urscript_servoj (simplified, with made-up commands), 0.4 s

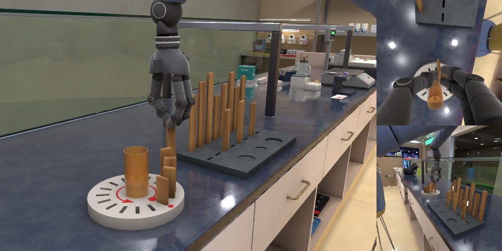R joints 119 7 -112 102 -66 27 11, 674 133 190, -5 1 -100, -99 12 5, 3, tips 0 -13 176, 15 12 178, -15 12 178. Torso joints 615. Base. Camera 221 863 423, 46 -84 -28, -87 -49 2
servoj([2.0760, 0.1224, -1.9491, 1.7752, -1.1534, 0.4756, 0.1947])
rq_move(250)
set_thumb([0.000, -0.013, 0.176])
set_index([0.015, 0.012, 0.178])
set_middle([-0.015, 0.012, 0.178])
set_torso([0.615])
set_base([0.000, 0.000, 0.0000])

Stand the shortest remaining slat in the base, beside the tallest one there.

servoj([2.0516, 0.0496, -1.9473, 1.6984, -1.1449, 0.4739, 0.1992])
rq_move(255)
set_thumb([0.000, -0.002, 0.171])
set_index([0.015, 0.004, 0.174])
set_middle([-0.015, 0.003, 0.175])
set_base([0.000, 0.000, 0.0003])
